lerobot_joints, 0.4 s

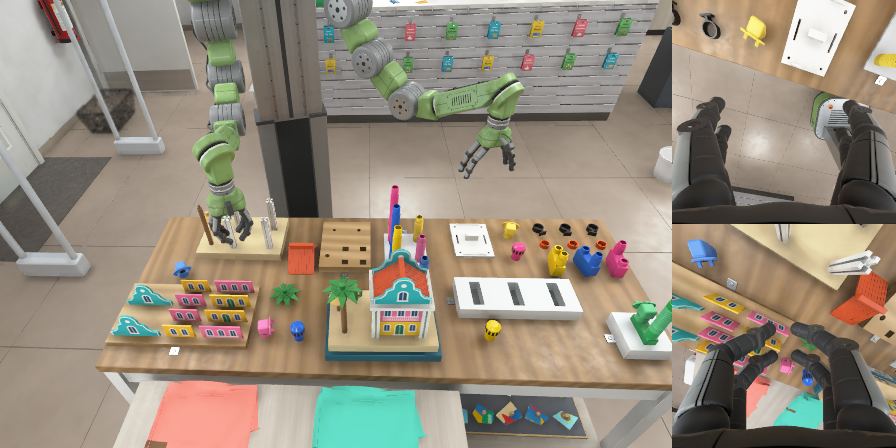R joints 5 5 52 55 124 142 17, 559 -242 202, 3 -2 -100, -21 98 -3, 16, tips 18 -16 147, 18 15 147, -18 16 147, -18 -16 146. L joints 42 32 7 78 111 158 159, 464 538 202, 0 0 -100, 0 -100 0, 126, tips 18 74 147, 18 -74 147, -18 -74 147, -18 74 147. Torso joints 837. Base. Camera 1429 -120 986, -72 13 -68, 22 98 -4
{"right_j1.pos": 5.1, "right_j2.pos": 4.7, "right_j3.pos": 52.2, "right_j4.pos": 54.9, "right_j5.pos": 123.6, "right_j6.pos": 141.9, "right_j7.pos": 17.0, "right_grip.pos": 12, "right_thumb_x.pos": 18.5, "right_thumb_y.pos": -16.1, "right_thumb_z.pos": 146.8, "right_index_x.pos": 18.4, "right_index_y.pos": 15.4, "right_index_z.pos": 146.7, "right_middle_x.pos": -18.4, "right_middle_y.pos": 16.0, "right_middle_z.pos": 146.7, "right_ring_x.pos": -18.4, "right_ring_y.pos": -15.7, "right_ring_z.pos": 146.4, "left_j1.pos": 41.6, "left_j2.pos": 31.8, "left_j3.pos": 6.5, "left_j4.pos": 78.2, "left_j5.pos": 111.2, "left_j6.pos": 158.1, "left_j7.pos": 159.5, "left_grip.pos": 100, "left_thumb_x.pos": 18.4, "left_thumb_y.pos": 74.0, "left_thumb_z.pos": 146.6, "left_index_x.pos": 18.4, "left_index_y.pos": -74.1, "left_index_z.pos": 146.5, "left_middle_x.pos": -18.4, "left_middle_y.pos": -74.1, "left_middle_z.pos": 146.5, "left_ring_x.pos": -18.4, "left_ring_y.pos": 74.1, "left_ring_z.pos": 146.5, "t1.pos": 837.0, "forward.pos": 0.0, "left.pos": 0.0, "turn_left.pos": 0.0}

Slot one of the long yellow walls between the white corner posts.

{"right_j1.pos": 4.9, "right_j2.pos": 4.8, "right_j3.pos": 52.2, "right_j4.pos": 54.8, "right_j5.pos": 123.5, "right_j6.pos": 142.0, "right_j7.pos": 17.2, "right_grip.pos": 12, "right_thumb_x.pos": 18.5, "right_thumb_y.pos": -16.7, "right_thumb_z.pos": 147.2, "right_index_x.pos": 18.4, "right_index_y.pos": 15.8, "right_index_z.pos": 146.8, "right_middle_x.pos": -18.4, "right_middle_y.pos": 16.4, "right_middle_z.pos": 146.9, "right_ring_x.pos": -18.4, "right_ring_y.pos": -15.7, "right_ring_z.pos": 146.7, "left_j1.pos": 41.7, "left_j2.pos": 32.2, "left_j3.pos": 6.1, "left_j4.pos": 78.0, "left_j5.pos": 111.8, "left_j6.pos": 157.5, "left_j7.pos": 160.0, "left_grip.pos": 100, "left_thumb_x.pos": 18.4, "left_thumb_y.pos": 74.0, "left_thumb_z.pos": 146.6, "left_index_x.pos": 18.4, "left_index_y.pos": -74.1, "left_index_z.pos": 146.5, "left_middle_x.pos": -18.4, "left_middle_y.pos": -74.1, "left_middle_z.pos": 146.5, "left_ring_x.pos": -18.4, "left_ring_y.pos": 74.1, "left_ring_z.pos": 146.5, "t1.pos": 837.0, "forward.pos": 20.4, "left.pos": -106.3, "turn_left.pos": 7.9}
